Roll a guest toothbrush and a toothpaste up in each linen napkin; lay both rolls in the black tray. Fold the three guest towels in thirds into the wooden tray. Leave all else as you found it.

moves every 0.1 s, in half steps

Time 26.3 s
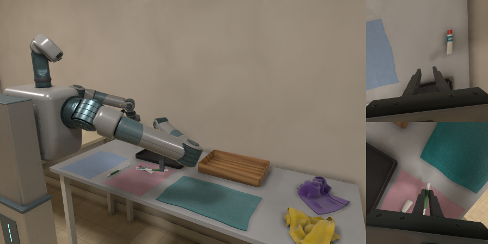C517 R470671586500600500487500401014e505611508 L413665692506599512550486586039e329576662

R464506527500544500500 L470508615508502497500
R464506527500544500500 L470508613508504497500
R464508525500542500500 L473510607508504497500
R466508525500538500500 L476510600
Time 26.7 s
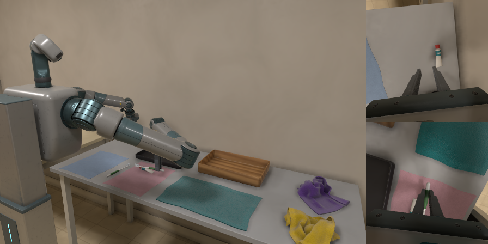C517 R465672590500600500464500407014e502616514 L409667711508598515551483584039e329579662

R470508521501532498500 L480512589505502498500
R473510519501528498500 L484512578505502498500
R477510515500522500500 L488512562505502498500
R482510512500516500500 L492514546
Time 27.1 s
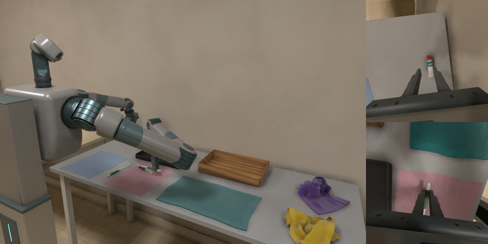C517 R461674594500600500450500414014e500619519 L407669723509598517552481583039e334583660

R489512506 L495518528
R491514505 L499520519503500499500
R495518502 L502524512
R495520502 L501528509
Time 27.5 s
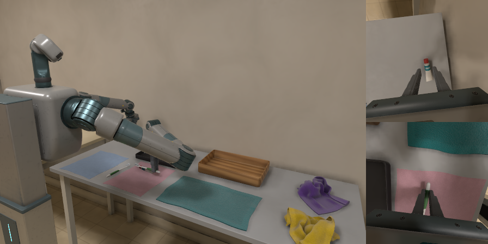C517 R460677595500600499447500415014e498621520 L407673727510598518552480583039e339586658

R496522500 L502532507
R497524501 L500534506502500501497
R497522501 L498532506
R497520501 L497530501
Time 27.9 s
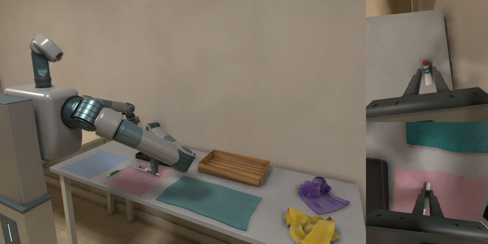C517 R460681595500600499448500415014e498623520 L408679729509598518552480583036e346591654

R497514501 L498522499
R497510501 L497516497
hold
hold
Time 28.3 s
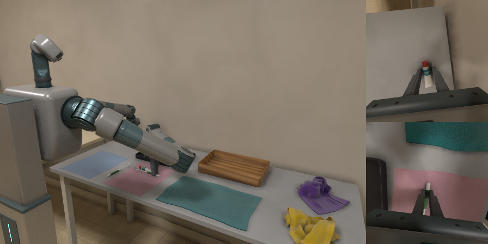C517 R460683595500600500448500415014e497624520 L408682729509598518552480583036e354594649

hold
hold
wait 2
R498498499500500500514 L494496493500500500497
hold
